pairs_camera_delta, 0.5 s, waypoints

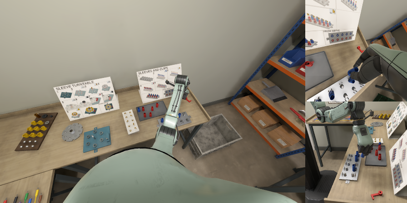R 202 -4 927, -15 79 60, 61 -40 68, 6, tips 19 38 149, 21 72 150, 8 54 76, -13 51 67. Base. Head -17 52. Camera 884, 0 -62 -79

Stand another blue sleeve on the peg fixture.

position x=+50 y=+22 z=-4 rotation rx=+1.3 ry=+36.2 rz=+31.5 grip=-6 thumb thumb_x=+1 thumb_y=+8 thumb_z=-2 index index_x=+1 index_y=-8 index_z=-2 middle middle_x=+0 middle_y=+0 middle_z=+0 ring ring_x=+0 ring_y=+0 ring_z=+0 | base forward=+0 left=+0 turn_left=+0.0
